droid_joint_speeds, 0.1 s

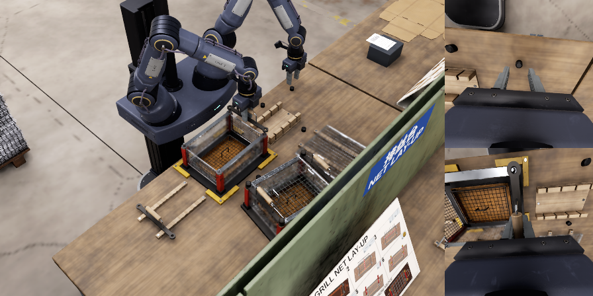R joints -39 36 0 102 -20 56 52, 379 24 163, 1 -1 -100, -1 100 -1, 15. L joints 9 19 -33 122 -10 30 -31, 301 405 62, 0 -1 -100, 0 100 -1, 41. Torso joints 531. Base. Camera 1244 -926 1430, -48 46 -75, 71 70 -4

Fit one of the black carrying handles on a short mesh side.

[0.00, 0.00, 0.00, 0.00, 0.00, 0.00, 0.00, 1.00, -0.06, 0.01, -0.08, 0.00, 0.07, 0.00, -0.07, 0.63, -0.001, 0.000, 0.000, 0.00]
